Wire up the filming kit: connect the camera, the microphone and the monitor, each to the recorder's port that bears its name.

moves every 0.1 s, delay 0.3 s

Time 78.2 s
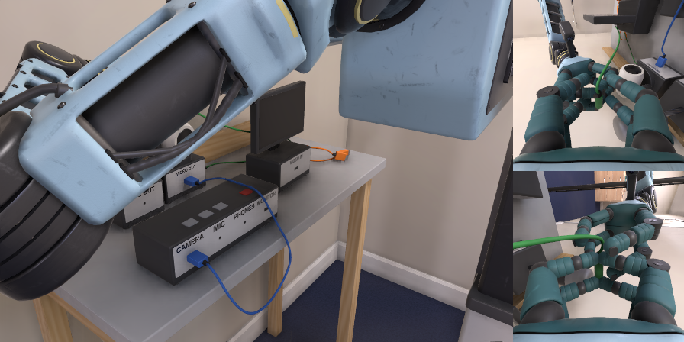C523 R455541432441528424483404478000t519494609i519507609m481505608r481495608e562517490 L460540430539526589483596479020t518518631i519482631m481482631r481518631e467532310

Lt500495500i500505500m500505500r500495500
Lt500495500i500505500m500505500r500499500
Lt500495500i500505500m500501500
Lt500495500i500505500
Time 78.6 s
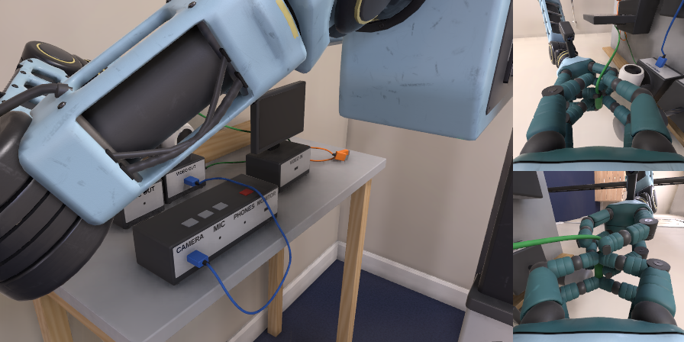C523 R455541432441528424483404478000t519494609i519507609m481505608r481495608e562517490 L460540430539526589483596479009t518512631i519487631m481487631r481514631e467532310

Lt500495500i500505500m500500499
Lt500494499i500506499
Lt500493499i500507499
hold
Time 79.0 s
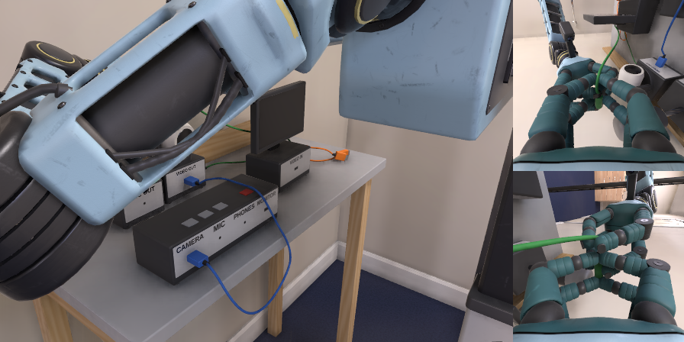C523 R455541432441528424483404478000t519494609i519507609m481505608r481495608e562517490 L460540430539526589483596479000t518507632i519492632m481487632r481514632e467532310

Lt500495498i500506498m500504499r500495499
Lt500490495i500513494m500511496r500488496
Lt500486493i500519490m500517493r500482493
Lt500486492i500521489m500518492r500482491
Lr500482492
Rm500483483 Li500520490
Rt500509491i500486486m500489488r500511489
Rt500499497i500498495m500500497r500500497
Rt500492500i500507499m500509501r500491501
Rt500491500i500509500m500511502r500489502
Rt500490501i500510501m500512503r500488503 L501499500
